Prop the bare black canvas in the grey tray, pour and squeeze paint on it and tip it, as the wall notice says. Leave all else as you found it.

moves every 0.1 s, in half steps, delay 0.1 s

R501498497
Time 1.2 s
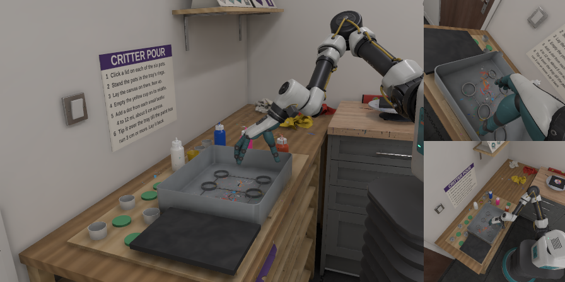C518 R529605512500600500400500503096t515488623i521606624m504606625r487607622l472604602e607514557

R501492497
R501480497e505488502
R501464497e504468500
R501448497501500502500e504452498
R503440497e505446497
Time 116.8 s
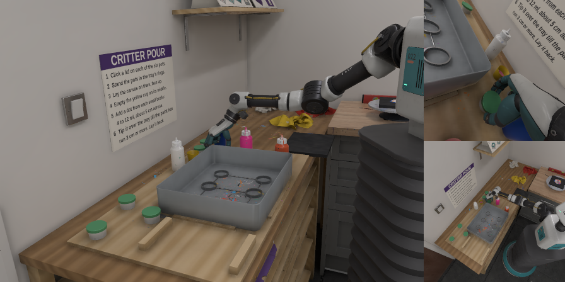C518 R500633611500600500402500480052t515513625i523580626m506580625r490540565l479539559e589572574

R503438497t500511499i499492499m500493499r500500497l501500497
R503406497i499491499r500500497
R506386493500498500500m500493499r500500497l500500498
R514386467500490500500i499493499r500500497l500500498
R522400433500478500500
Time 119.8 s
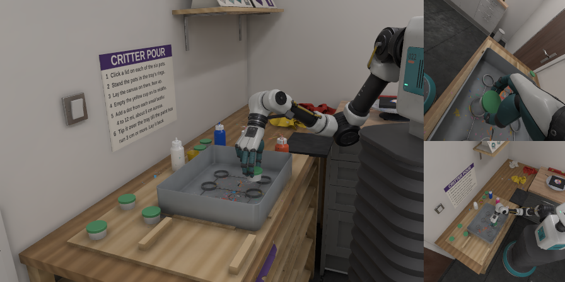C518 R527618524500600500449500414050t515513624i523579625m506579625r490542556l478542551e610597556

R499520498
R499542498
R502552499
R501544497
R502532499
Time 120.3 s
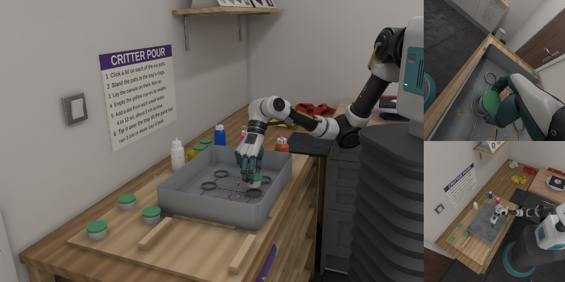C518 R527625524500600500449500414050t515513624i523579625m506579625r490542556l478542551e612599553

R501522497
R501516497
R501514497
hold
hold
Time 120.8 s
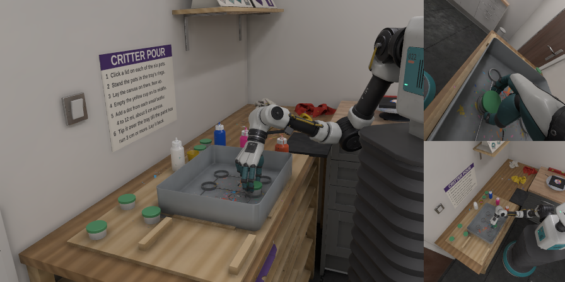C518 R527631524500600500450500414050t515513624i523579625m506579625r490542556l478542551e614600550

hold
Rt501509499i500495499m500496499r500501500
Rt500503500i500498500m500499500
Rt500499500i500501500m500501500r500499500
Rt500497500i500503500m500503500r500499500
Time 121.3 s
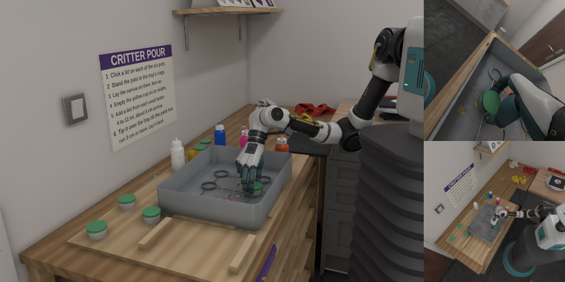C518 R527632524500600500449500414052t515513624i524580625m506579625r490543556l478542551e614600550

Rt500495500i500505500m500505500
hold
Rm500503500r500499502l500499502
Rt500499500r500499503l500499503
R499496498m500501500r500499508l501498506
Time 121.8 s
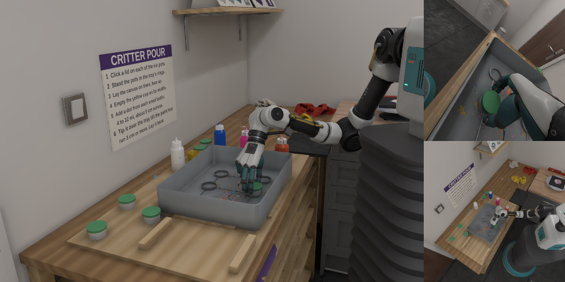C518 R527632524500600500449500414061t515508624i524585625m506584625r490541556l478542551e614600550

R499480498l500499504
R501464497t500501500
R502456499r500500502l500500502
R499458503500502500500t500498500i500504500m500503500r500500502
R489456518500512500500t500497500
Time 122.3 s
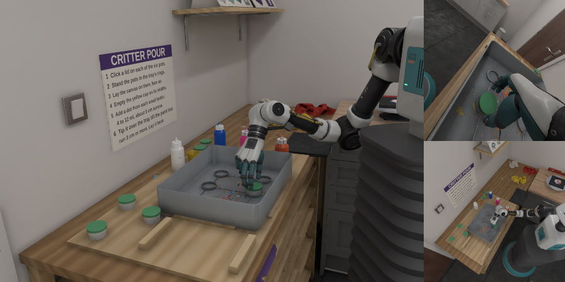C518 R527626524500600500449500414062t515508624i524585625m506585625r490540564l478540557e612598553

R477448541500524500500i500503500m500503500l501500501
R465434567500536500500
R459422583500542500500
R455416589500546500500l500499501
R457418584500544500500
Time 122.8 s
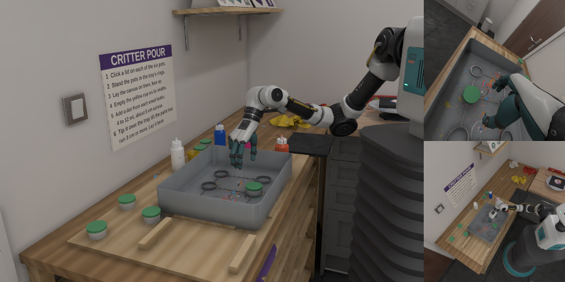C518 R520613536500600500431500427068t515505624i524588625m506588625r490540566l479540558e609589567

R466434564500536500500
R476452544500526500500
R488474521
hold
hold
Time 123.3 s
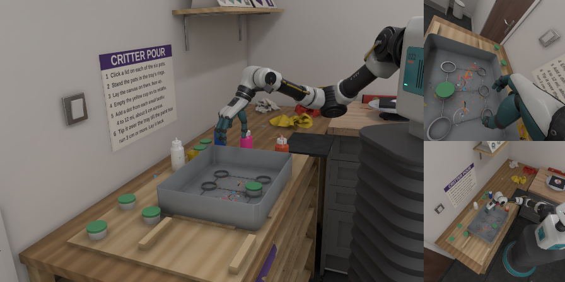C518 R512598552500600499414500448068t515505624i524588625m506588625r490540566l478539559e606577579

hold
B502502501
B507508503
B515516507
R496498491 B524525510
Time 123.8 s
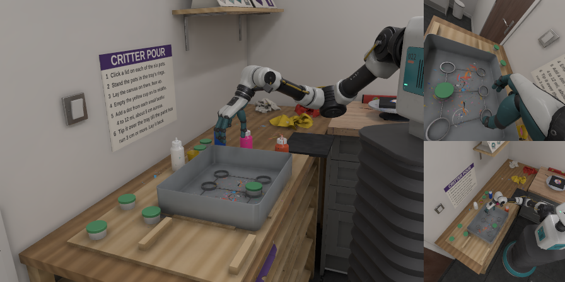C518 R512598551500600499415500448068t515505624i524588625m506588625r490540566l478539559e604577577

B531533513
B537540516
B541544519
B543546519
R501498502 B544548520
